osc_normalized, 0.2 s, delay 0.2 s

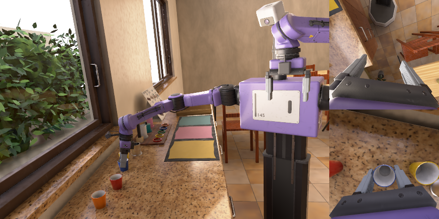R 559 -611 42, 20 -16 -97, -60 -80 0, 56. L 410 106 375, 0 0 -100, 0 100 0, 94. Base. Camera 1218 272 543, -74 -63 -23, -63 77 -10

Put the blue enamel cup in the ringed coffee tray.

[0.000, -0.002, 0.054, 0.000, 0.000, 0.000, -0.06, 0.000, 0.000, 0.000, 0.000, 0.000, 0.000, -1.00, 0.000, 0.000, 0.000]
